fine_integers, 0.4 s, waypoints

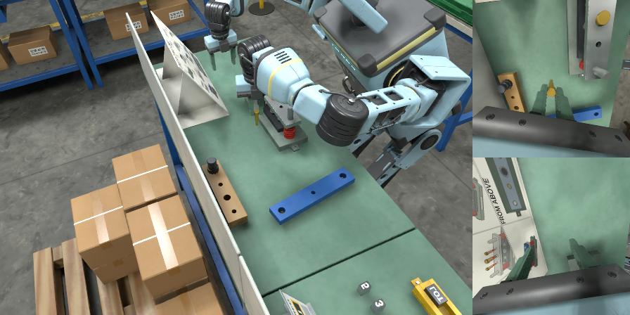R 499 -302 973, -1 0 -100, -99 -11 1, 70. L 489 75 1040, 0 1 -100, -97 23 0, 17. Base. Camera 744 922 1811, -14 -66 -74, -96 28 -7
49860,-30171,97287,23361,-20867,-80,6978,48860,7533,104046,-19447,24578,33,1651,0,0,0

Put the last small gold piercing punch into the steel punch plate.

49865,-30195,97303,23365,-20868,-75,6978,37714,-787,102799,-16424,26850,134,0,-8,0,0
